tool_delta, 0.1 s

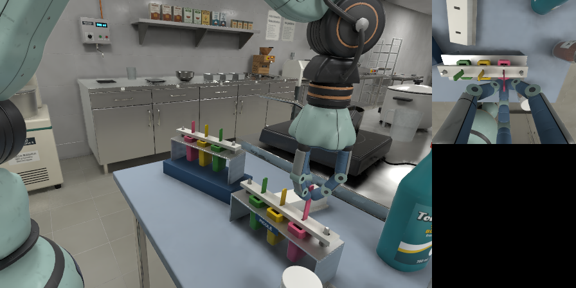R 168 218 360, 1 100 1, 9 1 -100, 1, tips 0 -8 147, 7 4 147, -7 4 147. Base. Camera 380, 1 36 93, 100 -4 0

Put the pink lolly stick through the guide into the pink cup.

R500500527500500500499t501506497i493495496m505496497
